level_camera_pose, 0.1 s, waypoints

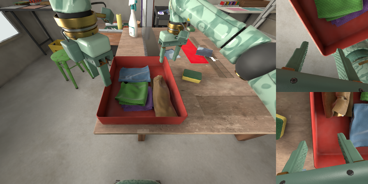R 150 255 429, 0 100 0, -97 0 -22, 59. L -113 190 218, 0 100 1, 76 1 -65, 52. Base. Head 0 50. Camera 372, 0 77 64, 100 0 0
R537564357500600500403500478059 L472548305500600501576501435052 B500500500 E500500

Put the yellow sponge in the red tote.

R543564357500600500405500469066 B500499500 E504501
